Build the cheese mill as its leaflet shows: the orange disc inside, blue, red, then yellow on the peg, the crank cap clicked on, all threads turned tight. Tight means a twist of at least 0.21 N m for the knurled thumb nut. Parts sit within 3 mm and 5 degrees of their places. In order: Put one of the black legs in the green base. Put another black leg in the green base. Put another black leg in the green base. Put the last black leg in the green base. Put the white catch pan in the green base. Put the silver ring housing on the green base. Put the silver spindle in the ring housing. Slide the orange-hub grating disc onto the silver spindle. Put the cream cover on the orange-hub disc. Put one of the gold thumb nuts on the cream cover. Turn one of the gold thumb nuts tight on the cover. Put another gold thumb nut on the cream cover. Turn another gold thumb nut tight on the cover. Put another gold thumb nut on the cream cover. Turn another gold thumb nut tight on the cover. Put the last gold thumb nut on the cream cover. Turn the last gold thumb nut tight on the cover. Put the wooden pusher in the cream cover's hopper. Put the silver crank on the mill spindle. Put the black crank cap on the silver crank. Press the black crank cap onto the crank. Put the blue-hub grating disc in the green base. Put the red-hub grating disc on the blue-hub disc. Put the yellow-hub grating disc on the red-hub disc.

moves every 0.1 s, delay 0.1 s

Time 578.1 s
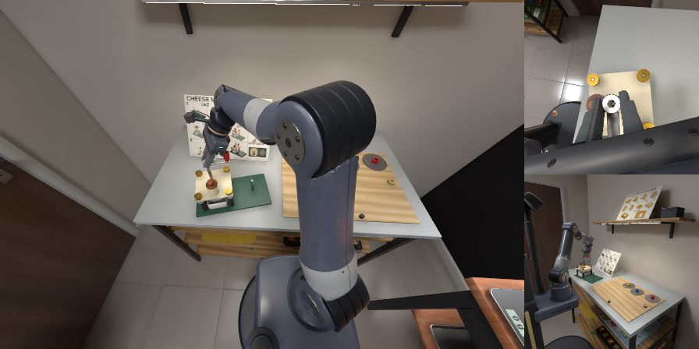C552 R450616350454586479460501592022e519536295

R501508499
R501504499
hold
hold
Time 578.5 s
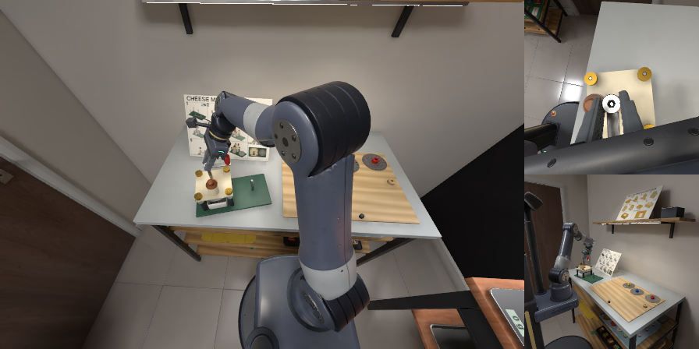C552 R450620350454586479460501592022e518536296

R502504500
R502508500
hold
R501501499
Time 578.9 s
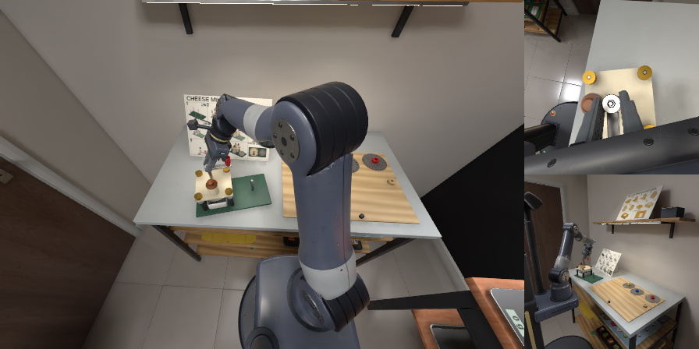C552 R450622350454586479460501592022e518537296

hold
hold
R501499499500500500516
hold
hold
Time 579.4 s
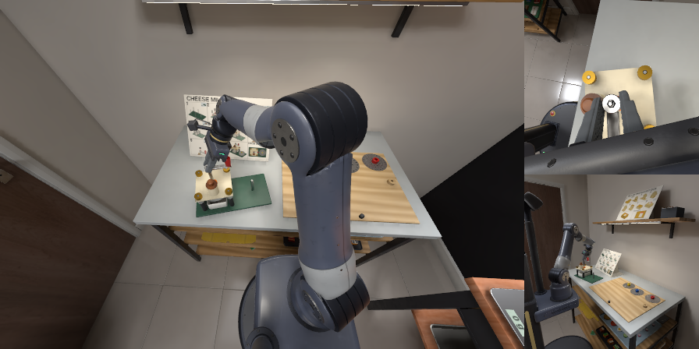C552 R450622350454586480461501592031e518537296

hold
R501498500
R501490500
R502480499
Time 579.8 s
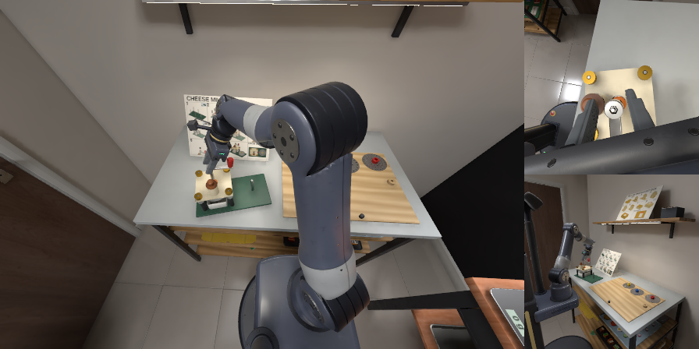C552 R450622350454586480460501592038e518537296

R502466499
R501457499
R501457499
R503465499
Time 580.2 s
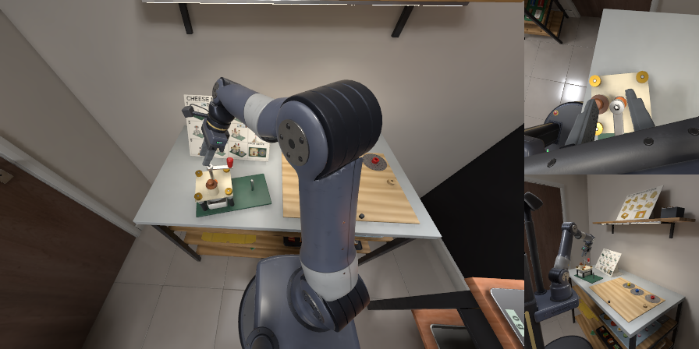C552 R450606350454586480461501592038e521534292

R512478498500497500500
R523492496501494500500
R537506493501489500500
R549516491500484500500
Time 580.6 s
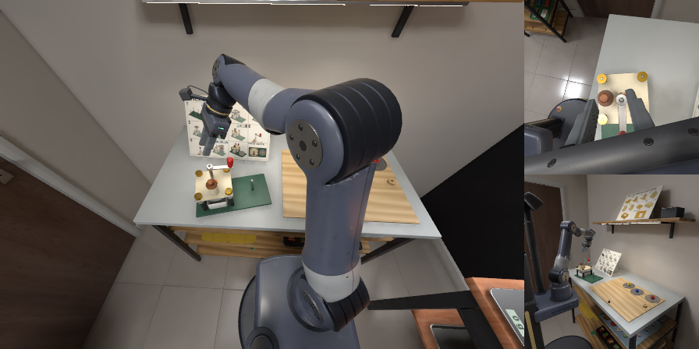C552 R457599349455587478455500589038e525533289

R556522491500479499500
R558524491501476498503
R560524490501473498500
R559524490501472499505
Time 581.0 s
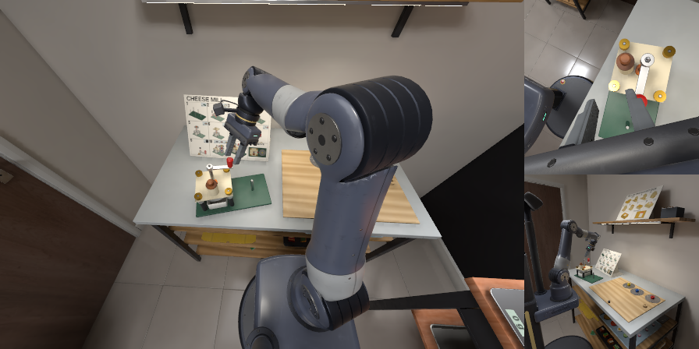C552 R478607346464587467432500573041e529532290

R558524490501471499500
R556523490502470498507
R555523491502470498500
R554522491501470499506
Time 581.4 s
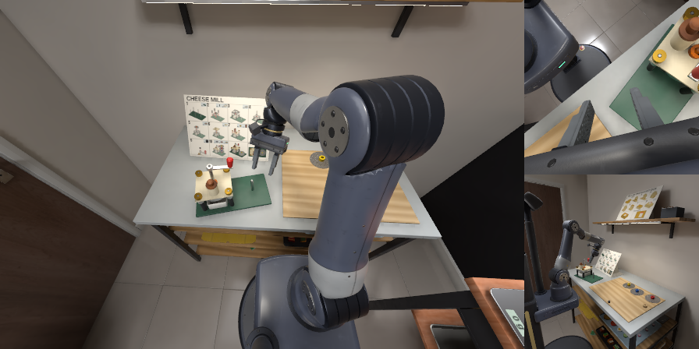C552 R503618342482588457407499538053e532532292

R554522491502470499500
R551521492502471499505
R551521492502471499500
R553522492502470500500
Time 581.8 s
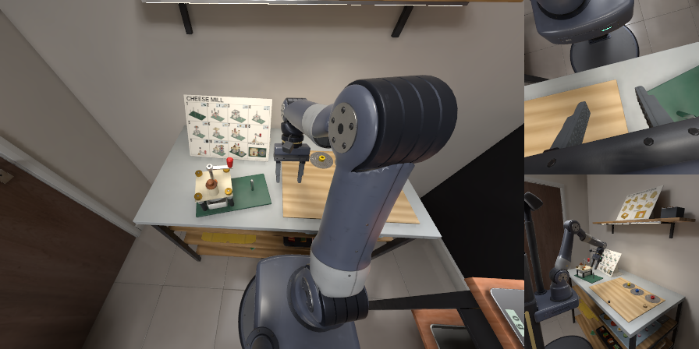C552 R528628339504590456401499489064e536532292

R553522491502470500500
R552521492502471500500
R554522492502471500500
R557523491502470500500
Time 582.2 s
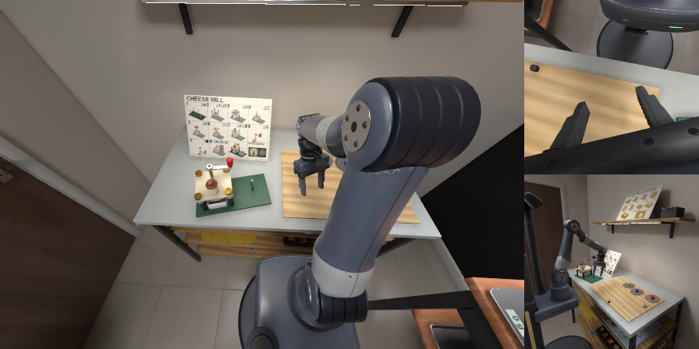C552 R548637336519591462412499453064e539532291

R557523491502471500500
R558524491502471501500
R557523491502473501500
R557523491502475500500
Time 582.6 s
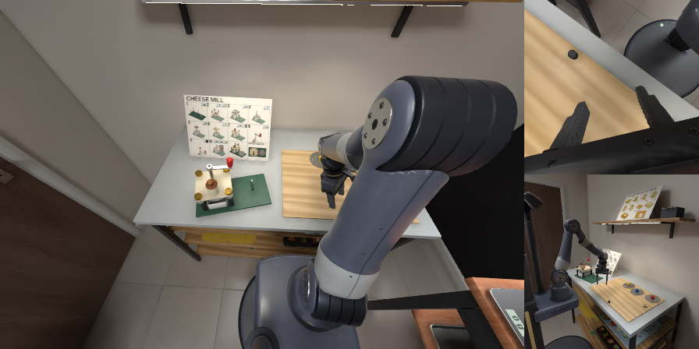C552 R573647332531592476440499420064e545531289

R553522492501479500500
R548520493501483500500
R535514495501488500500
R523509497501492500500
